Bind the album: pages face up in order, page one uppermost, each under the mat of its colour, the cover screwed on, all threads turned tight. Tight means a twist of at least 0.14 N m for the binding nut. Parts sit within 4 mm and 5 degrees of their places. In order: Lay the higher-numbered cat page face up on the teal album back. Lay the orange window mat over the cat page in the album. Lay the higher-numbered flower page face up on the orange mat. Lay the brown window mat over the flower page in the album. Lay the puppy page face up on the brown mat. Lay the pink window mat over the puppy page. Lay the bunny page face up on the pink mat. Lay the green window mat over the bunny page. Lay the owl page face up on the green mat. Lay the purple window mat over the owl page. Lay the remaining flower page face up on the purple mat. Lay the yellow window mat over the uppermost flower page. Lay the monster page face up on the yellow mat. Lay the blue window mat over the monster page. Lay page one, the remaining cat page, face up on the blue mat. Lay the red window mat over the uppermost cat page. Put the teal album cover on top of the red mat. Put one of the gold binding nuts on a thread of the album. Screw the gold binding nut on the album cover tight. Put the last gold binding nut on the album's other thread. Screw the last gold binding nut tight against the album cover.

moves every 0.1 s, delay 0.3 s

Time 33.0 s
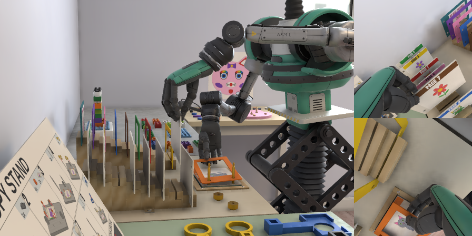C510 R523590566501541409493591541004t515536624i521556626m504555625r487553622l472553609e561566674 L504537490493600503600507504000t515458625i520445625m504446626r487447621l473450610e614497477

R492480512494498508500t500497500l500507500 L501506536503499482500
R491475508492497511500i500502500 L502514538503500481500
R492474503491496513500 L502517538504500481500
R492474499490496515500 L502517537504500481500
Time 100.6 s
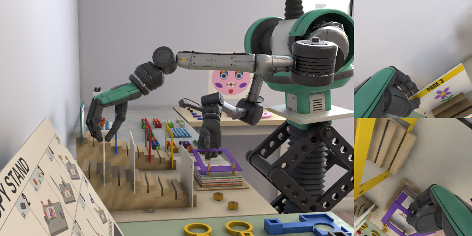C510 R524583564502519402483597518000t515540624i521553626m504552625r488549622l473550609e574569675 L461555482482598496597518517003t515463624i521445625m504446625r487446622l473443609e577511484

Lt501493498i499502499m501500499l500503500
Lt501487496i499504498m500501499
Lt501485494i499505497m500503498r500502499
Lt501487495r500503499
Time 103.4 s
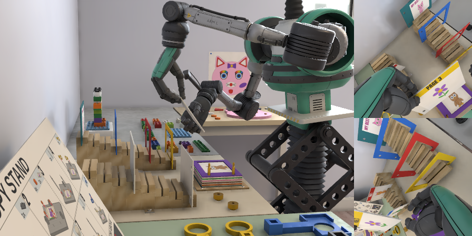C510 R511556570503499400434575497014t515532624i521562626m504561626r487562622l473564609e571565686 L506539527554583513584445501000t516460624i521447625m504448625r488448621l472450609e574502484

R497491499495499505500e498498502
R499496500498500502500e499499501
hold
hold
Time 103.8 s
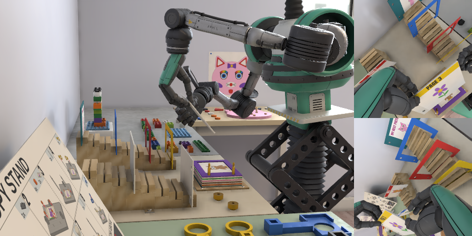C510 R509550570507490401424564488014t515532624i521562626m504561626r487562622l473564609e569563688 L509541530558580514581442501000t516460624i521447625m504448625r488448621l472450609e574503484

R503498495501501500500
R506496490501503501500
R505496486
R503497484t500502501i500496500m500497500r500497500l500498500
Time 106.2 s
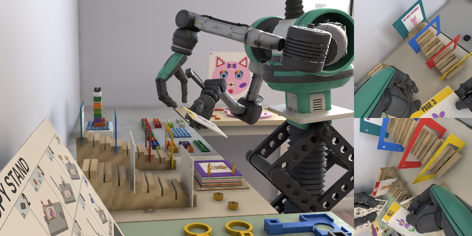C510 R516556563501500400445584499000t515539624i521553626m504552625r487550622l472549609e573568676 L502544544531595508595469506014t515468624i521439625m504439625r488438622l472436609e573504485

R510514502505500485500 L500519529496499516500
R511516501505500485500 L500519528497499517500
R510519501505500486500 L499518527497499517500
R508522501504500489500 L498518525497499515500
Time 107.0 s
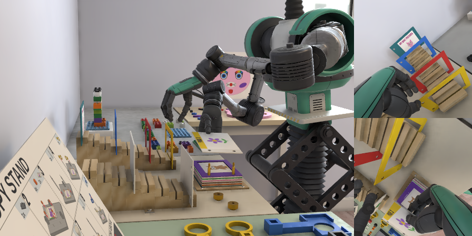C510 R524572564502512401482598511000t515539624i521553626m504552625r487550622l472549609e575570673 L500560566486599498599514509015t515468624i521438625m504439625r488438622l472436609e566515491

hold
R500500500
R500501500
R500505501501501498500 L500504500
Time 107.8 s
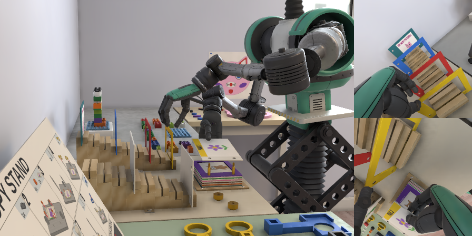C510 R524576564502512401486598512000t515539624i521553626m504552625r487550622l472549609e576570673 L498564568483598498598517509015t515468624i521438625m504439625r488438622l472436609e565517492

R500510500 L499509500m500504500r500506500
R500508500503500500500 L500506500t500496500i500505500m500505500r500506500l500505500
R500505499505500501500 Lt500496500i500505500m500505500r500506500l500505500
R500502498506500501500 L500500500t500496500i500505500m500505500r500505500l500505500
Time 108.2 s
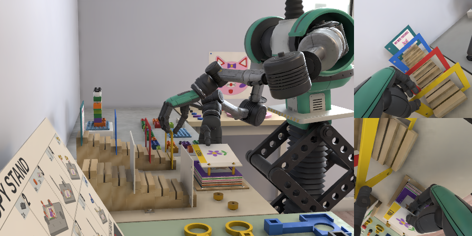C510 R524580564502512401486598512000t515539624i521553626m504552625r487550622l472549609e577570674 L497569568483598498598517508007t515464624i521442625m504442625r488442622l472440609e566519493

R500500498506500501500 Lt500498500m500505500l501504500
Lt501494498i500503498m500500499r500503500l501504500
Rt500517494 Lt501487495i499506497m500501498
R501499500501500500500 Lt502482493i499508496m500502498l500502500
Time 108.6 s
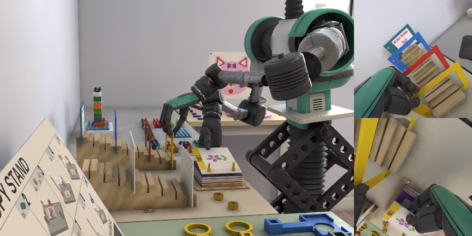C510 R524582563501520402485597520000t515539624i521553626m504552625r487550622l472549609e575570671 L497569568483598498598518508000t515462625i521446626m504447626r488448622l472446609e566519493

Lt501484494r500504498
Li499510496m500504498r501505498l500501500
R500500501t500513495i499492497m500498499 L500498500
R500501502505501498500t500504499i500497499m500499500r500499500e492499498 L500491500501501497500t501486495i500509497m501503499
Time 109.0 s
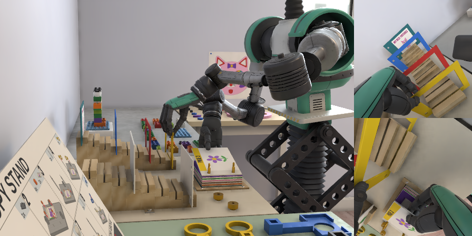C510 R524582563501522403485596522000t515539624i521553626m504552625r487550622l472549609e575570671 L497570568483598498598517508000t515460624i521446625m504447625r487449623l473449609e566519493

R500502503510501496500t500499500i500501500m500501500r500501500l500501500 L499481500502501494500
R499503503513502495500t500499500i500501500m500501500r500501500l500502500 L499466499503502493500
R499503503514502495500t500499500i500502500m500502500r500502500l500503500 L500455497503502492500t501486495i499508497m500502499e497476496
R499503505509501497500t500498500i500502500m500503500r500503500 L503455488502501489500e501474493
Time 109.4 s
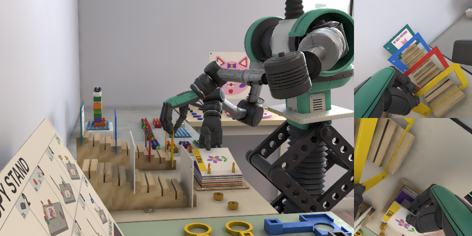C510 R524583564501529404488595529000t515538625i521554626m504553625r487551622l472550609e572570669 L497566568487599499599513507000t515460624i522447625m504447625r488450622l473449609e565517492

R498505508t500496500i500505500m500505500r500506500l499506500 L506463478502500486500r500502499e508478490
R498507511m500505500r500508500l500508500 L507476469503500483500
R498505513t500500499i500502499m500502500r500504500l499506500 L508486466503500482500
R496494514497499504500t500498499i500503499m500504500r500505500l500507500 L508491464504500481500
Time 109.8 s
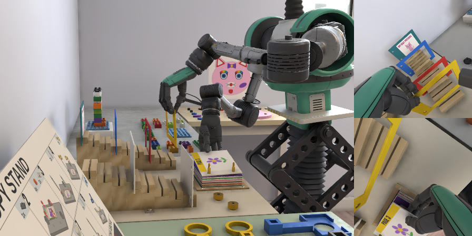C510 R524585566501541409493591541006t515535625i521557626m504556625r487555622l472554609e569569666 L499548563502600503600497506000t516460624i521446626m504448624r488451622l473449609e566508489

R493482513494498508500t500498500i500503500 L507493465504500481500
R492477508492497512500 L508494465504500481500
R491476503491497514500 L508494466503500482500
R491476500490497515500 L508495468503500483500
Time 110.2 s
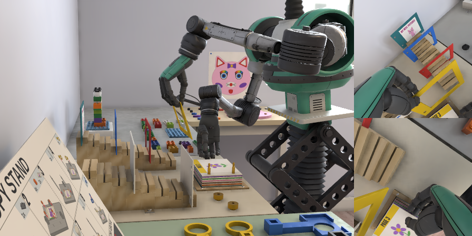C510 R522583572500537407487592537013t515533624i521561625m504561625r487561622l472563609e570569673 L503543548529595509595470505000t516460624i521446626m504448624r488451622l473449609e572504486

R491478499489496515500 L507496472502500485500
R491478498489496515500 L505497479502500488500
R491478498490497515500e501496513 L503497486501500492500
R491478498490497515500 L502498493
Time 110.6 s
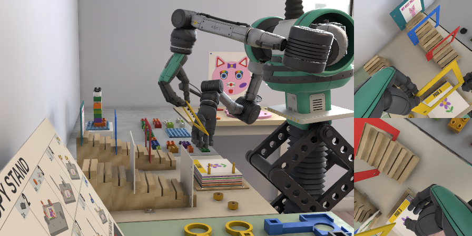C510 R518572572499524403465591523015t515532625i521562626m504562625r487562622l472564609e572568679 L507541534552584513585447504000t516460624i521446626m504448624r488451622l473449609e574503485

R491478498489497515500
R491478499489497515500
R491478498490496514500
R491479498490496514500 L500500500
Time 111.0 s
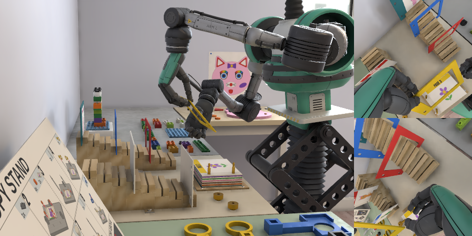C510 R513562571500509400445583507015t515532625i521562626m504562625r487562622l472564609e573566683 L508540530558580514581441503000t516460624i521446626m504448624r488451622l473449609e574503485

R491481498490497513500 Lt500487495m500501500
R493485499492498511500
R495489500495499508500
R498494500
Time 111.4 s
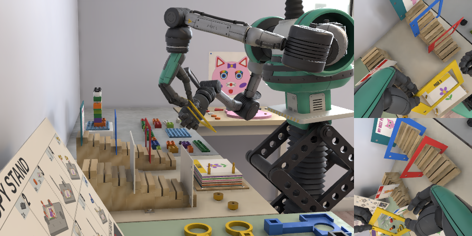C510 R510552570505494400428569492015t515532625i521562626m504562625r487562622l472564609e571565686 L508540530558580514581441503000t516460624i521446626m504448625r488451622l473449609e574503485

R499498500499500501500
hold
hold
hold
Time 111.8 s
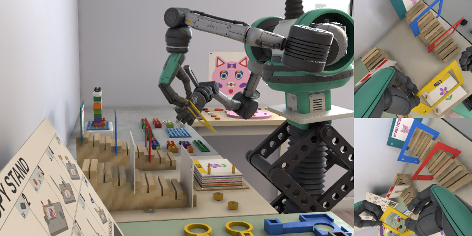C510 R508549570507490401424564489015t515532625i521562626m504562625r487562622l472564609e571564687 L508540530558580514581441503000t516460624i521446626m504447625r488451622l473449609e574503485

hold
R500500494499498499500
R499501488498496498500
R499500485498497498500
R500499485499498499500t500504500i500497500m500498501r500496499l501497500
R502499487t500507500i500494500m500496501r500494499l501495500
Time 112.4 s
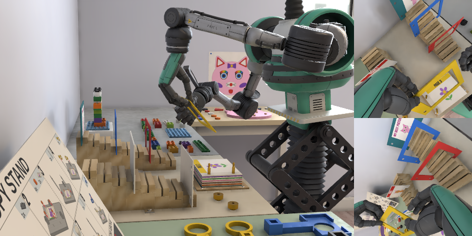C510 R508549569509489401424564486015t515532625i521562626m504562625r487562622l472564609e569564686 L509540530558581514581441503000t516460624i521446626m504447625r488451622l473449609e574503485

R502498491m500495500r500494500l500495500
R501499495t500506500i500494500m500494500r500495500l500495500
Rt500506500i500494500m500494500r500495500l500495500e497499500
Ri500494500m500494500r500495500l500495500
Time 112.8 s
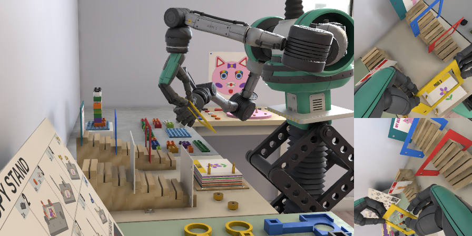C510 R509549563511487401426565483007t515536625i521558626m504559626r487558621l473560609e567566681 L508540530558580514581441503000t516460624i521446626m504447625r488451622l473449609e574503485

Rt500505498i500497499m500499499r500494500l500494500 Lt499490497i499507498
Rt501511495i499496497m500499498r500496500 Lt500497499i500502499m500501500r500501500
Rt502517493i499493496m500499498r501498499 L499499500t500501500i500499500m500499500r500499500
Rm500498499r501498499 L497496499t500501500m500498500r500498500l500498500
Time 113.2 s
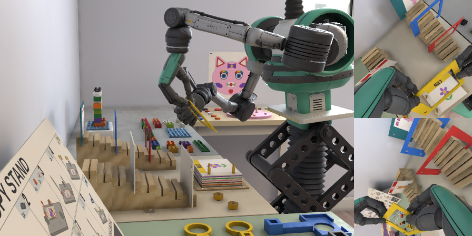C510 R509549562511487401426565483000t515539626i521553626m504553626r487552622l472554609e566565681 L508540530558580514581441503000t515460624i521446626m504447625r488451622l473449609e574503485

Ri499491497m500497499 L495493498t500502500i500499500m500497500r500497500l500497500
R501501501501501498500t501514495 L492489496500500501500t500502500i500498500m500497500r500497500l500496500
R504504501502501495500 L491487493499500503500t500505499i500494499m500494500r500493500l500494500e497492501
R508507502504501491500i500490496 L496496484498499508500t500505500m500494500r500489500l500490500
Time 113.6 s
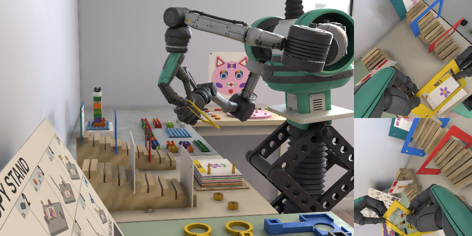C510 R509549562511487401426565483000t516541624i521555626m504554625r487551622l472551609e566566681 L508539530558580514581441503002t516462624i521444626m504446625r488450622l473448609e573503485

R511510502506501488500 L503508476497498513500r500492500l499491500
R513512501506502486500 L509514473496498516500l500494500
R513513501507502485500 L510517473495497517500r500499500l500498500
R512513502507502485500 L510519474495497517500t499500500
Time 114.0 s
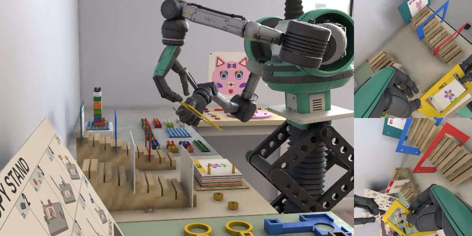C510 R511552563509491401432573487000t515541624i521554626m504553625r487550622l472551609e569567680 L505537525551585513585448505013t516467624i521439625m504440625r487440622l473439609e578501483

R511512503507502485500 L510519474496498517500
R512513503507501485500 L510519474496498517500
R512513502507501485500 L511519474495498516500
R512513502507502485500e499500495 L511519474495498516500
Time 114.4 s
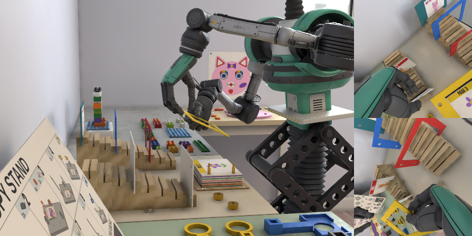C510 R516558563504499400450587497000t516541624i522554626m504553625r487550622l472551609e571568677 L508545513528596508595472511015t515468624i522438625m504439625r487438622l472436609e598502477

R511515502507502485500 L510518474496497517500
R510518502506501487500 L508519475496497516500
R508521501505501489500 L506519477496498515500
R505519500503501493500 L501518482497499511500
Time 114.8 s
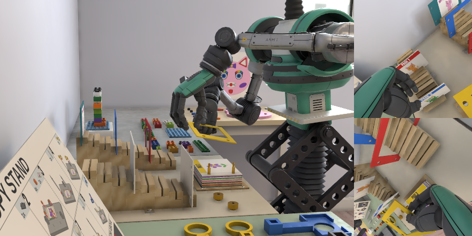C510 R521564564502508400471595507000t516541624i522554626m504553625r487550622l472551609e571568675 L512553501503600501599496515015t515468624i522438625m504439625r487438622l472436609e617498477

R502515500 L497515488498500507500
R500508501 L496509494
hold
hold
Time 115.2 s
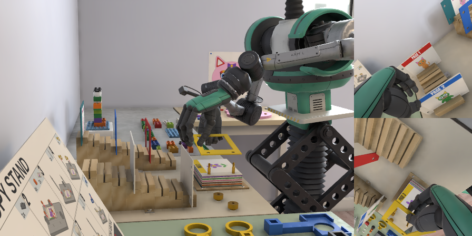C510 R524573564502514401485598513000t516541624i522554626m504553625r487550622l472551609e573569674 L513561492485599496597516517015t515468624i522438625m504439625r487438622l472436609e624496479

Rt500514495m501498499r500497499
R500500499 L500500501
R500504498500499500500 L500503501
R500507498500498500500 L499507501501499501500
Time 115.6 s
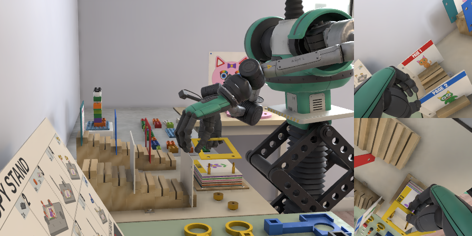C510 R524574565502514401484598513000t516541624i522554626m504553625r487550622l472551609e574569674 L512563491483598496597517517015t515468624i522438625m504439625r487438622l472436609e623496478

R500508499 L499511500
R500508500 L500513500t500497500i499502500m500502500r500504500l500503500
R501509500 L500511500t500495500i499504500m500504500r500506500l500505500
R501509500 L499509500t500495500i500504500m500505500r500506500l500505500
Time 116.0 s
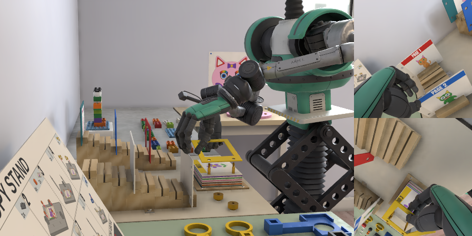C510 R524576564504514401484598513000t515541624i522554626m504553625r487550622l473551609e574569674 L512565492482598496597518518015t515468624i522438625m504439625r487438622l472436609e622496478

R500507500502500501500 L499506499t500495500i500504500m500505500r500506500l500505500
R500505500504500501500 Lt500495500i500504500m500505500r500506500l500505500
R500503499505500501500 L500500500t500495500i500504500m500505500l500505500
R500501498505500501500 Lt500501500i500505500m500504500r500501499
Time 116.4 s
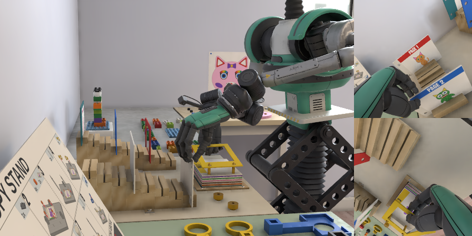C510 R524580564504514401484598514000t515541624i522554626m504553625r487550622l472551609e574569675 L512569492482598496597518518006t515463624i521442625m504443625r487444622l472441609e621497478

Li500505500m500500499
Ri499491497m500499499r501497498 Lt501492498i500501499m500501499r501503499l500503500
R500499501501500500500 Lt501485496i500502498m500502499r501502499
Lt502481494i500504497m500504498r500502499
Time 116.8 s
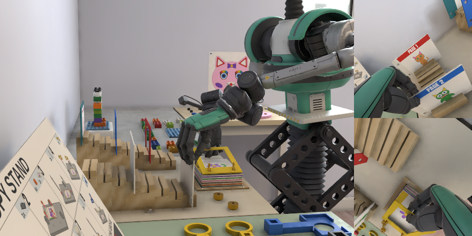C510 R524581564504521402482596520000t515541624i522554626m504553625r487550622l473551609e573569673 L511570491482598496597518518001t515463625i521447626m504447626r487447622l472446609e621497478

R500500500 Li499506497m500505497r500504498
Rt500510496i499493497r501498499 L500499500500500499500i499508497m501506497
R500501501504502499500t500503499i500498499m500499500r500499500 L500494499500502497500t502483493m501507497r501505498
R500503503510503497500t500499500i500501500m500501500r500501500l500501500 L499486499501505496500
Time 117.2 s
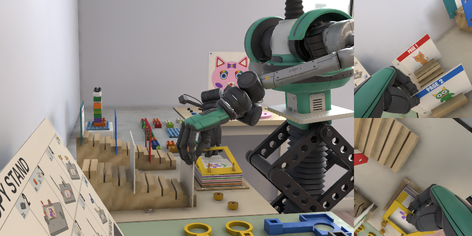C510 R524581564503522403482596521000t516541624i521555626m504553625r487550622l473551609e573569673 L512570491482598496597518518000t515460625i521446625m504446625r487446622l472449609e621497478

R500503503514504494500t500499500i500502500m500502500r500501500l500502500 L499474499503508493500
R499504504514504493500t500499500i500502500m500503500r500502500l500503500e483498484 L499464502504509491500
R499504506509502495500t500498500i500502500m500503500r500502500l500503500 L498461513504507489500
R498505509t500495500i500504500m500504500r500508501l500506500 L497465525504503486500t501483493i499510496r500500501
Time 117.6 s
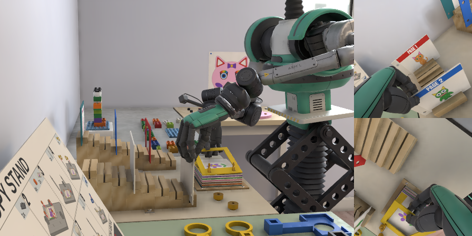C510 R524582564501531405486594531001t516539625i521556626m504554625r487551622l473551609e570569669 L511566491487599498598513513000t515460624i521446625m504447625r487447622l472449609e621497478

R498507512501500499500r500508499l500508500 L496475532504500483500
R497505513500500500500t500498500i500501500m500501501r500505499 L495483535504500482500
R495494513497499504500t500497500i500502500m500503501r500504499l500506500 L494488536503500481500t500483494m500505498r500502499e452510500
R493483512494498508500 L494490536503500481500e449507504
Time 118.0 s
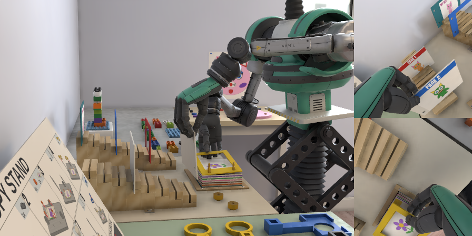C510 R523585567501541409493591541008t515536625i521559626m504558625r487557623l473556609e568569669 L511551498505600505600495506000t516459624i520445625m504448625r488449621l472449609e613499477

R492477508492497511500 L495489536503500481500
R492476503490496514500 L496490535504501481500
R492477500490496515500 L497490533503501483500
R492478498490497515500 L497492529502500485500
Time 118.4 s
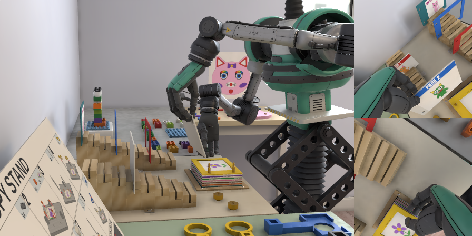C510 R521581573500536407485592536014t515532625i521561626m504561626r487562621l473563609e569568675 L509546514532594510594467505000t515459625i520445625m504448625r488450621l472449609e592502478

R492478497489497515500 L498494522502500488500
R492478497489496515500 L499496515502500492500
R492478497489496515500e501496512 L500497507501500496500
R491478497489497515500e500496511 L500499502
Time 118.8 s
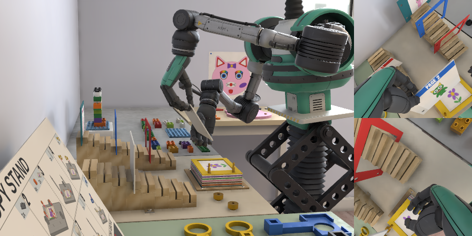C510 R517571572498522402463591521015t515532625i521562626m504561626r487562621l473564609e571567681 L509542527554583513584445503000t515459625i520445625m504448625r488450621l472449609e576504484

R491478497489497515500
R491478498490497514500
R492480498490497514500
R492481497491497513500
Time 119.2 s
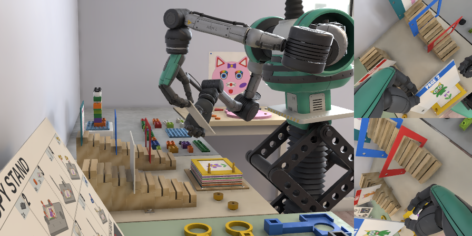C510 R513561571501506400443582505015t515532625i521562626m504561626r487562621l473564609e571565685 L509541530559580515580441502000t515459625i520445625m504448625r488450621l472449609e574504485

R493485498493497510500
R495489499494498507500 Lt499483493i500510496m500505497
R498494499497499504500
R500498500499500502500
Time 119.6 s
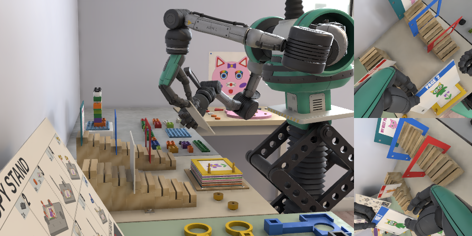C510 R510551570506494400427568491015t515532625i521562626m504561626r487562621l473564609e570564687 L509541530558580515581441502000t515459625i520445625m504448625r488450621l472449609e574504485

hold
hold
R498504495497499501500
R496508489494499502500
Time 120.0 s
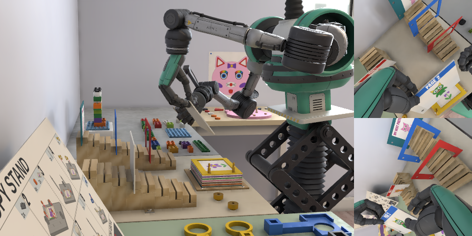C510 R509549569508490401424564488015t515532625i521562626m504561626r487562621l473564609e569564688 L509541530558580515581441502000t515459625i521445625m504448625r488450621l472449609e574504485

R497506485495499502500
R500501483497499501500t500505500i500496500m500496500r500498500l500498500
R502499485t500507500i500493500m500494500r500495500l500495500
R502498489t500507500m500494500
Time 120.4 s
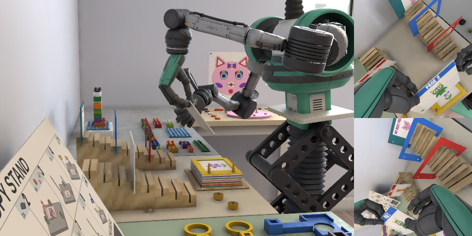C510 R508551566509485402423561484015t515532625i521562626m504561626r487562621l473564609e569565685 L509541530558580515581441502000t515459625i521445625m504448625r488450621l472449609e574504485

Rt500506499i500493499m500494499r500495500l500495500
R500499499r500495500l500495500
Rt500507498i499495499m500498499r500491500l500492500
Rt501514495i499493497m500497498 Lt499487495i500507497m501504498
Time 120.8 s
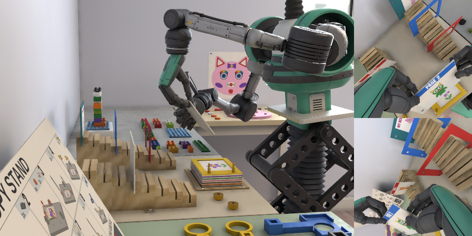C510 R509551561510483402423561482002t515538625i521555626m504556626r487558621l473559609e569566680 L509541530558580515581441502000t515459625i521445625m504448624r488450621l472449609e574504485

Rt502519493i499491496m500496498r501498499 L500499500t499496498i500503499m500501499r500501500
Rr501497499 L499498500t500501500i500499500m500499500r500499500
Ri499490496l500499500 L497496499t500501500m500499500r500498500l500498500
Ri499489496r500498499 L495493499t500501500i500498500m500498500r500497500l500497500
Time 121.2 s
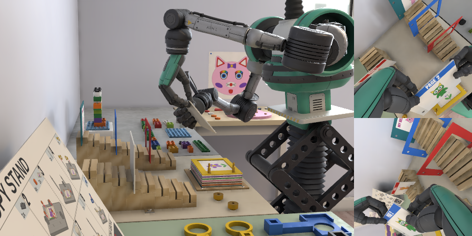C510 R508551561510484402423561482000t515539625i521553626m504553625r487551622l472551609e569566680 L509541530558580515581441502000t515459625i521445625m504448625r488450621l472449609e574504485

R502502500501500498500t501517493r500497498 L491488499500500501500t499502500i500498500m500497500r500497500l500496500
R504504501502500495500 L485486501499499503500t499506500i500495500m500494500r500493500l500494500
R507506502504501491500e505501499 L476491509498498508500t500507500i500494500m500494501r500491500l500493500
R510509503506501487500e506502498 L469498518496498513500t500505500i500497500m500495501r500492500l500493500
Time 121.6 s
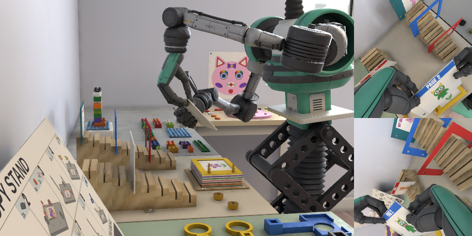C510 R508551561510484402423561482000t516541624i521554626m504553625r487551622l472550609e569566680 L507539530558580515581441502003t515462625i521443626m504446625r488448621l472447609e572503486

R512511503507501484500e507503496 L468504523495498516500l500494500
R513512503507501484500e506503495 L469508525495498518500i500501500
R513511502507501484500e504503495 L469509525496497518500
R512511502507501484500e501502494 L469510525496497517500
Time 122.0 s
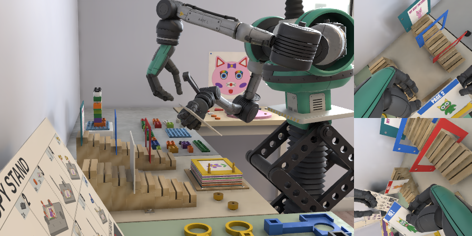C510 R512555561506489401433573488000t516541624i522554626m504553625r487550621l472550609e571567679 L495536534547588512588453506015t515468625i521438625m504439625r488439621l472439609e565502490

R512511502507501484500 L469510525495497517500
R512511503508501484500 L469510525495497518500e486502512
R512512503508501484500 L469510525495498518500
R512513502507500485500 L469510524495498518500
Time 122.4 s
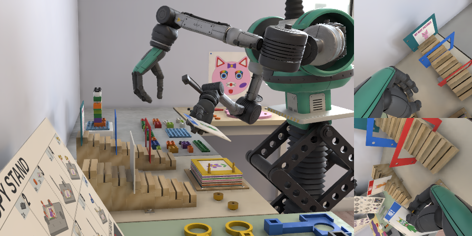C510 R517560562503498400453588497000t516541624i522554626m504553625r487550621l472550609e573568677 L481540545523597507596476512015t515468625i521438625m504439626r487438621l472436609e560504494

R511517501506500486500 L469511523496497517500
R508519501505501488500 L470511521497497516500
R505518501503501492500 L475512515497498512500
R502515501502500497500 L481513508498499508500
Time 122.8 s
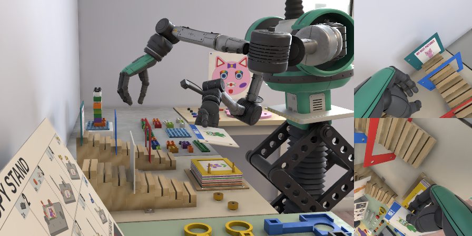C510 R522566564502508400475596507000t516541624i522554626m504553625r487550621l472550609e573569674 L467545555498600500599502516015t515468625i521438625m504439626r487438621l472436609e553506501

R501509500 L490508503
L497503501
hold
hold
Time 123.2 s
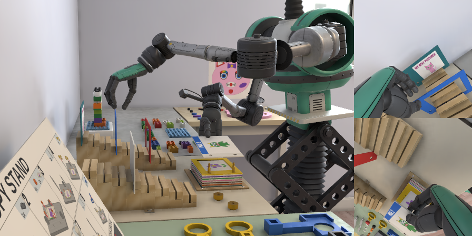C510 R524574564502512401484598512000t516541624i522554626m504553625r487550621l472550609e574569674 L456550560483598496597517518015t515468625i521438625m504439626r488438621l472436609e549510506

hold
hold
R500504501499501499500 L500504499
R499508502499502499500 L499509499
